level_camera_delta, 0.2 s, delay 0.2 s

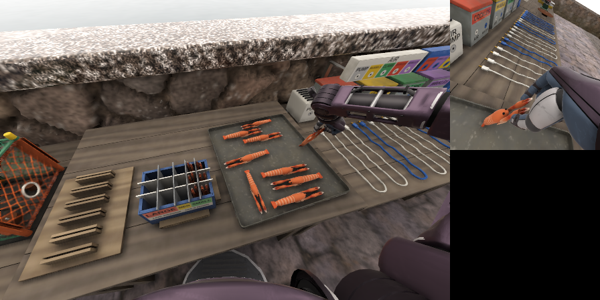R 360 383 421, -3 96 28, 100 0 8, 13, tips 12 22 105, 13 57 105, 6 37 58, -9 34 51, -18 34 46. Base. Head -1 50. Camera 522, 0 77 64, 100 0 0

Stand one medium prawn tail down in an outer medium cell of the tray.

R446431481498459496487t500507499i500493499m500500500r500500500l500500500 B500500500
